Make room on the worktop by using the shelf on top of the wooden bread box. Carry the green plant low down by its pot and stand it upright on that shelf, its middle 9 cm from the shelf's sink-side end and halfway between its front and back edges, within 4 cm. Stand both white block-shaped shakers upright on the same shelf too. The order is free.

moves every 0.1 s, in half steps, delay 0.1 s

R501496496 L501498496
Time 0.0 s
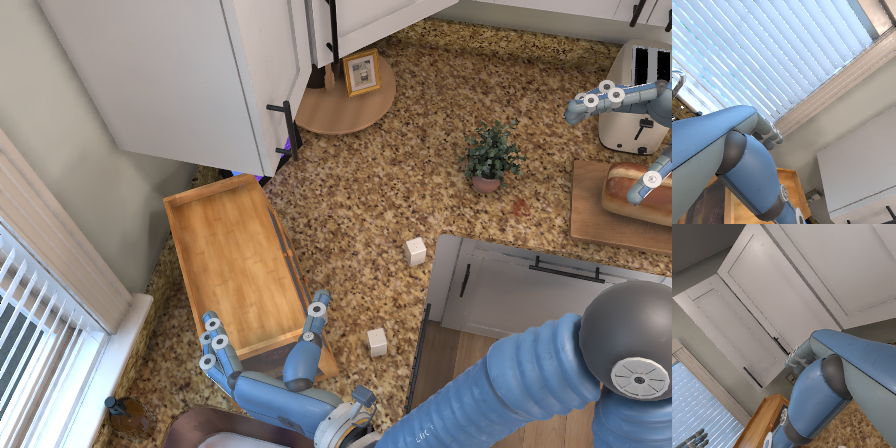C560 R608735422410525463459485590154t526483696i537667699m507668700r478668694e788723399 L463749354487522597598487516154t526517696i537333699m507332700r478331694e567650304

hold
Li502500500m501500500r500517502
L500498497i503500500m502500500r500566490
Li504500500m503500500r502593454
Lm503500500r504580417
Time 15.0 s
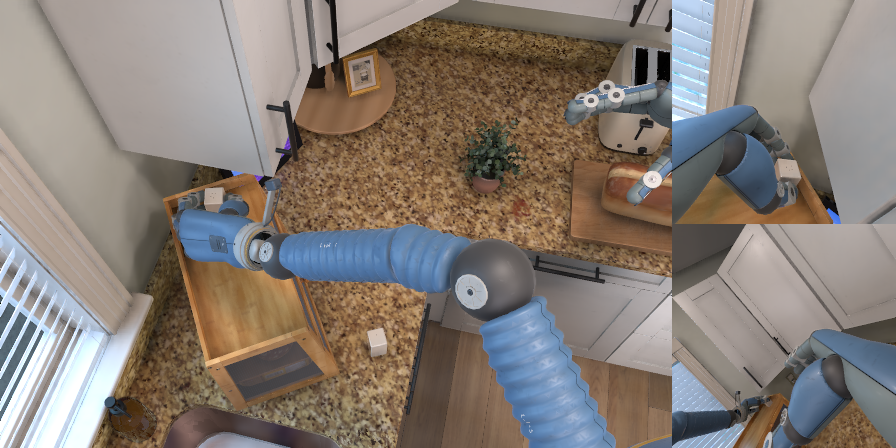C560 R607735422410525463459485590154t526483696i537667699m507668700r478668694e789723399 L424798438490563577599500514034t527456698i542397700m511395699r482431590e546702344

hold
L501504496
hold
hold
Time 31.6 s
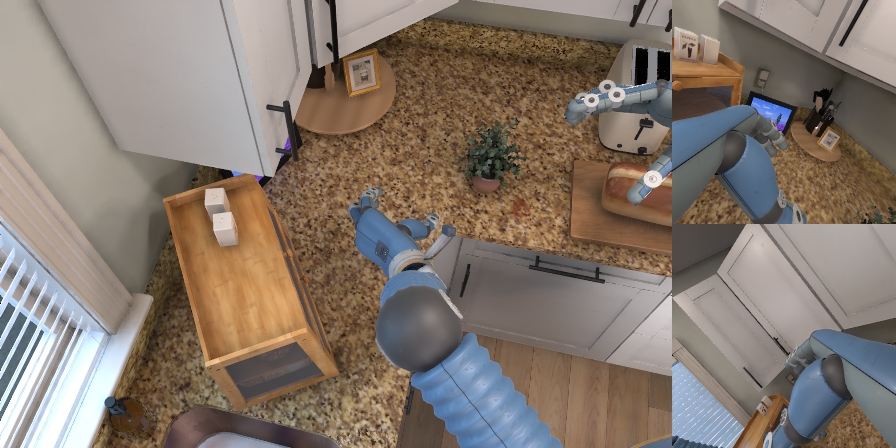C560 R608735422410525463459485590154t526483696i537667699m507668700r478668694e789723399 L528831452537559571589498455114t526495698i542356700m512355700r482435606e521704329

L590588567504516498500
L588588566504516498500
L588590566506516499500
L585590566506516499500
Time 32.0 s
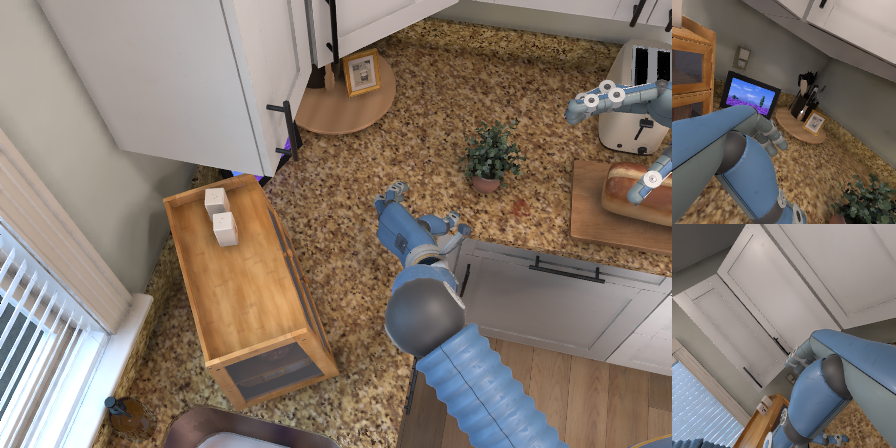C560 R608735422410525463459485590154t526483696i537667699m507668700r478668694e789723399 L543845463545557568584498446114t526495698i542356700m512355700r482435606e525721339

L587590567506516499500
L586590569503516500500
L586588569503514500500
L578584566503512500500
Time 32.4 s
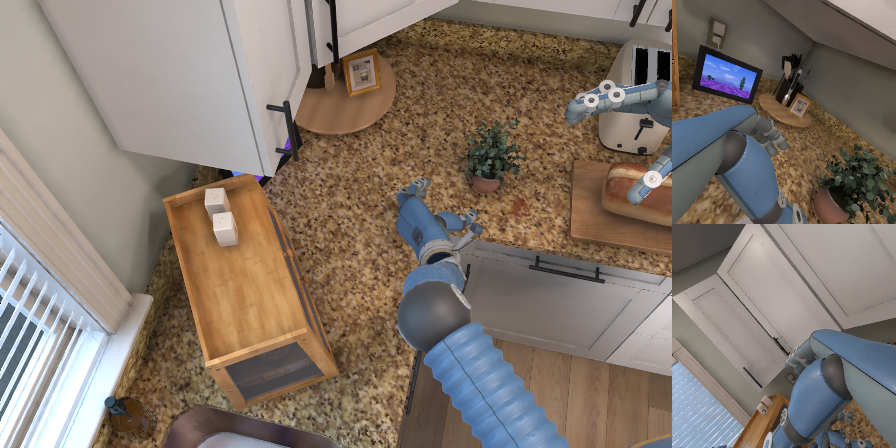C560 R608735422410525463459485590154t526483696i537667699m507668700r478668694e789723399 L558860475552556564578498438114t526495698i542356700m512355700r482435606e531740346

L570576560504510501500
L556560549504508501500
L542544537504506501500
L524526521
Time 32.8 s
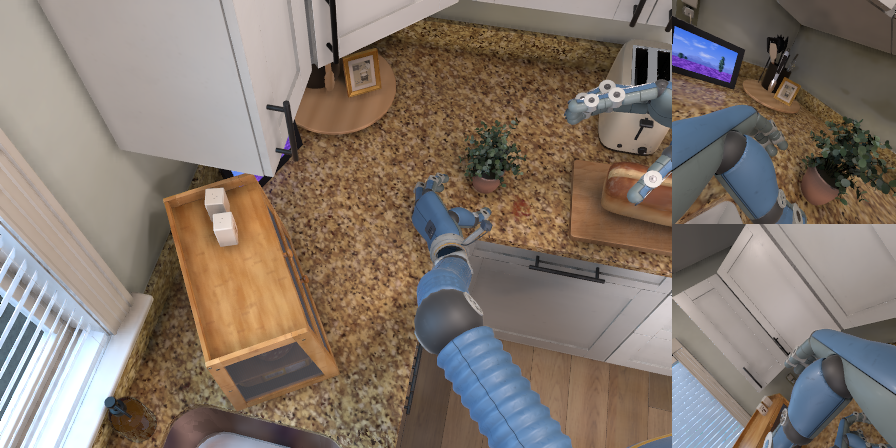C560 R608735422410525463459485590154t526483696i537667699m507668700r478668694e788723399 L569871484557555561574499433114t526495698i542356700m512355700r482435606e538757349

hold
hold
hold
hold
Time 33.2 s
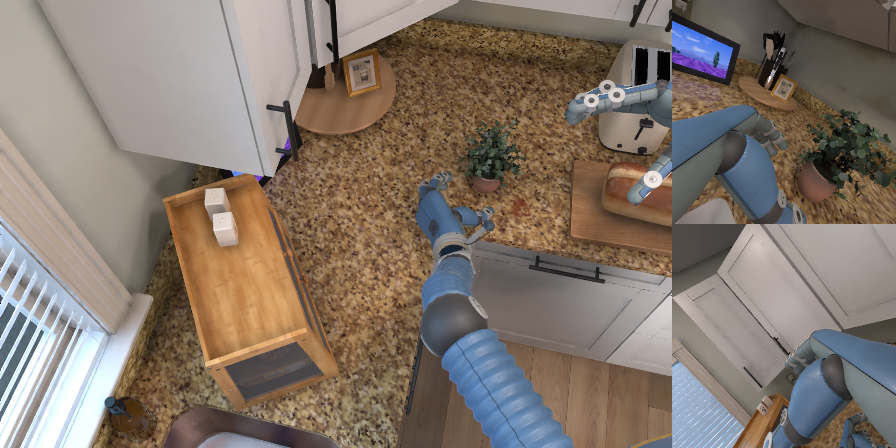C560 R608734422410525463459485590154t526483696i537667699m507668700r478668694e788723399 L570873485557554562574500433114t526495698i542356700m512355700r482435606e539760350

hold
L513498512
L528500529
L547504548
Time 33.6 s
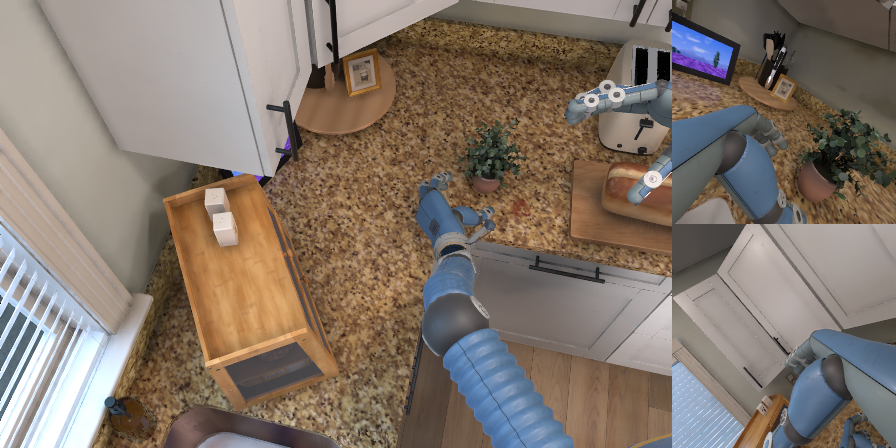C560 R608735422410525463459485590154t526483696i537667699m507668700r478668694e788723399 L572874487557554562574499432114t526495698i542356700m512355700r482435606e541761351

L556506559500498503500
L559506564
L559506561
L547502550
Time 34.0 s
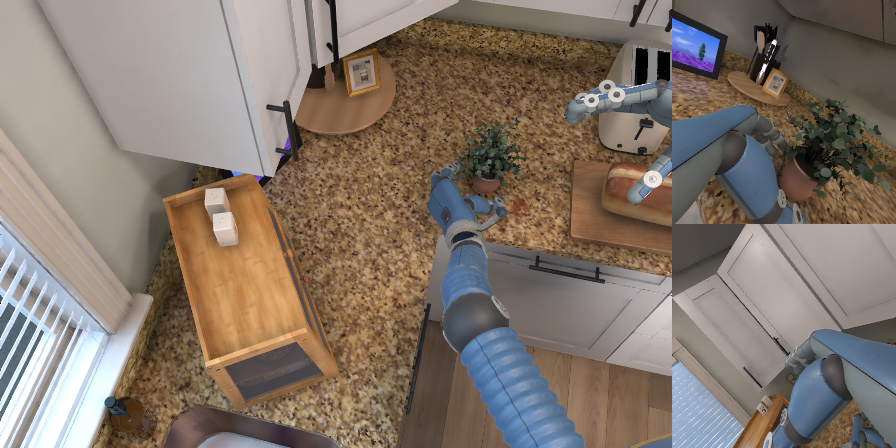C560 R608735422410525463459485590154t526483696i537667699m507668700r478668694e788723399 L581876498557555561573499432114t526495698i542356700m512355700r482435606e553769354

L535500536
L520498520
hold
hold
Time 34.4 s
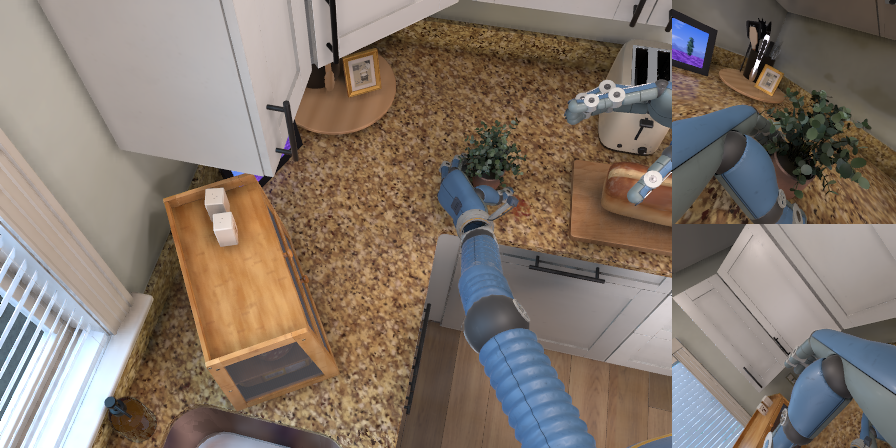C560 R608735422410525463459485590154t526483696i537667699m507668700r478668694e788722399 L586877503557555562574500432114t526495698i542356700m512355700r482435606e560774355

hold
hold
Lt500497500i500503500m500504500
Lt500496500i500504500m500505500
Lt500496500
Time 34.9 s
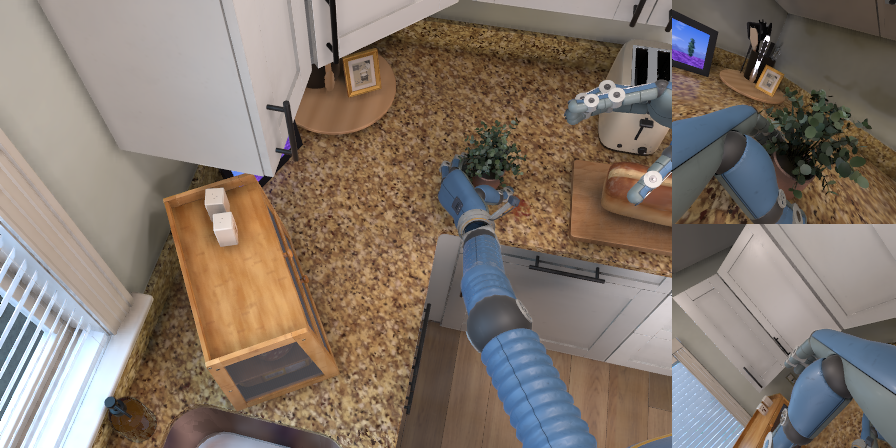C560 R608735422410525463459485590154t526483696i537667699m507668700r478668694e788723399 L586877503556555562574500433111t526494698i542357700m512357700r482435606e560774355

Lt500496500i500504500m500505500
Lt500496500i500504500m500505500
Li500504500m500505500
Lt500496500i500504500m500505500
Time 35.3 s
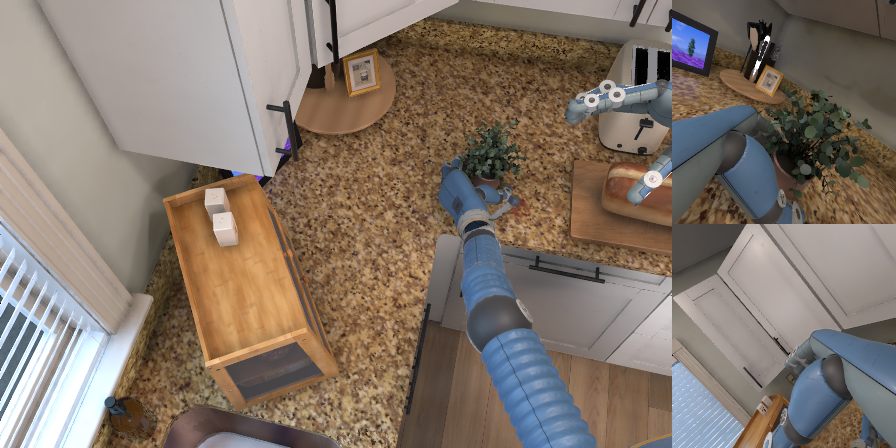C560 R608735422410525463459485590154t526483696i537667699m507668700r478668694e788723399 L586877503556555562574500433101t527489698i542362700m511363700r482435606e560774355

Lt500496500i500504500m500505500
Lt500496500i500504500m500505500
Lt500496500i500504500m500505500
Lt500496500i500504500m500505500
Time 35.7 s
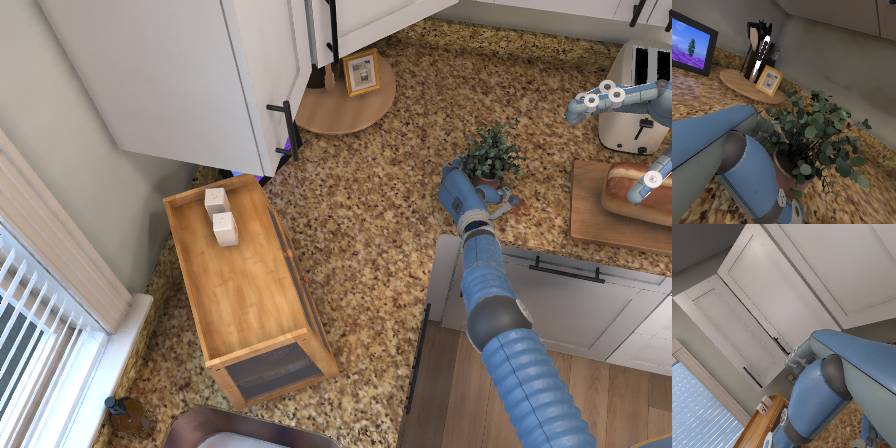C560 R608735422410525463459485590154t526483696i537667699m507668700r478668694e788723399 L585877503556555562574500433091t527485698i542367700m511369700r482435606e560774355

Lt500496500i500505500m500506500
Lt500496500i500505500m500506500
Lt500496500i500505500m500506500
Lt500496500i500505500m500506500
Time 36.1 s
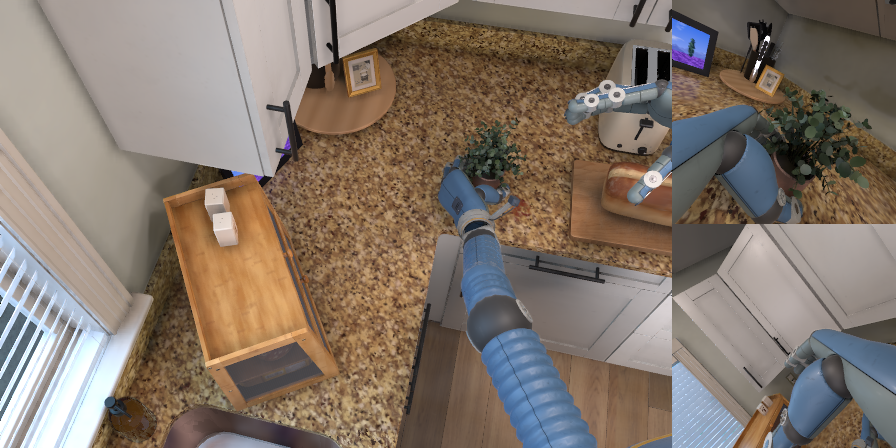C560 R608735422410525463459485590154t526483696i537667699m507668700r478668694e788723399 L585877503556555562574500433080t527481698i542373700m511376700r482435606e560774355

Lt500496500i500505500m500506500
Lt500496500i500506500m500500499
Lt500501500i500506500
Lt500499500i500501500m500502500
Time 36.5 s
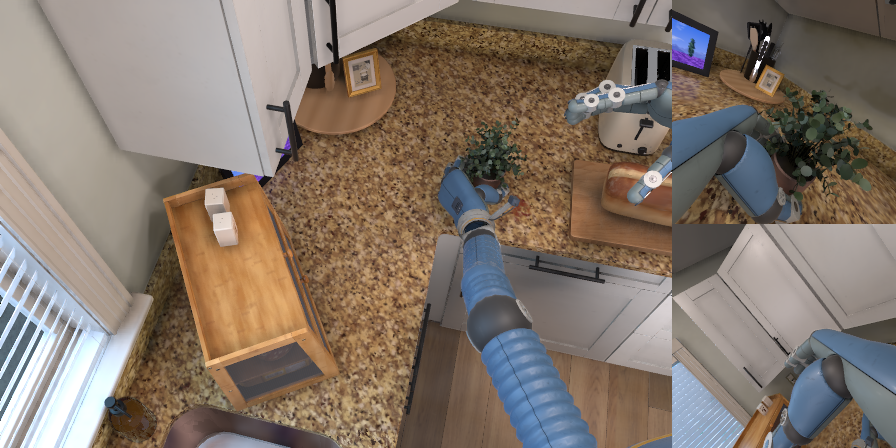C560 R608735422410525463459485590154t526483696i537667699m507668700r478668694e788723399 L585877503556555562574500433074t527478698i542378700m511379700r482435606e560774355

Lt500493499i499503499m500505499r500500499
Lt500486499i499505499m500507499r500500495
Lt501483498i499507499m499508498
Lr500500495
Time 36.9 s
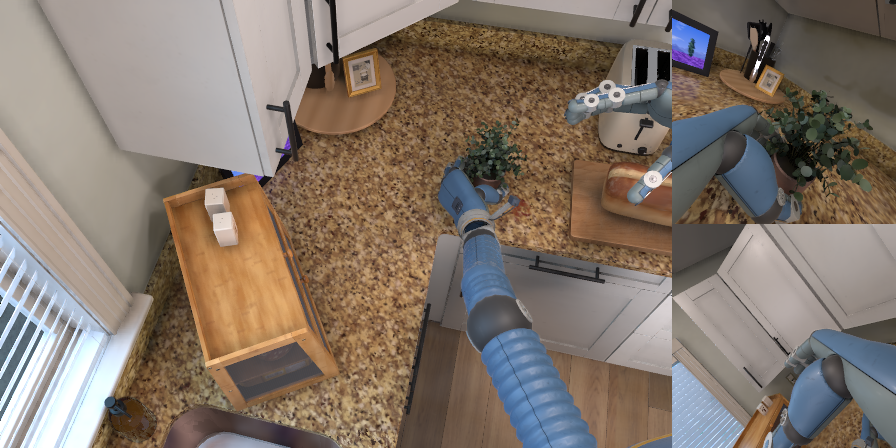C560 R608735422410525463459485590154t526483696i537667699m507668700r478668694e788723399 L586877503556555562574500433072t527478698i542379700m511381699r482435603e560774355

Lt501483498i500508499m500509498r500500495
L499490494m500509498
L498474493r500499496
L496452489r500499496
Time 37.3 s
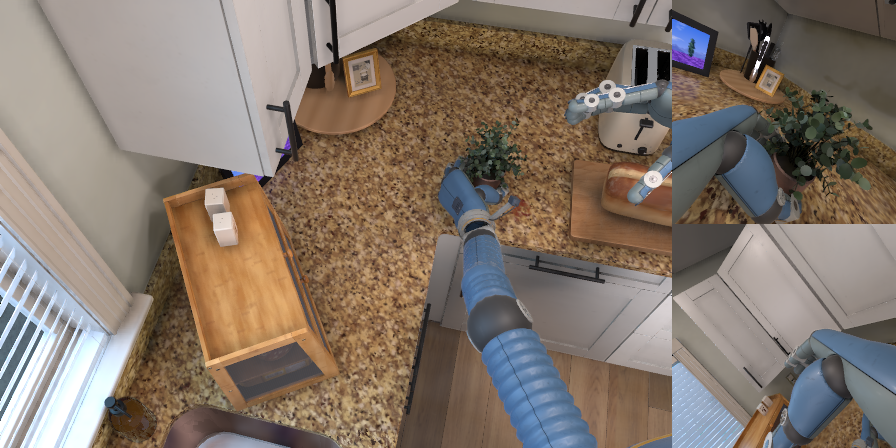C560 R608735422410525463459485590154t526483696i537667699m507668700r478668694e788723399 L586877503556555562574500433071t527477698i542379700m511381699r482435598e560773355

L486426479500498500500
L472406464500498500500i499508499r500499496
L455396444500496500500
L440394430498496499500r500498497e434372488
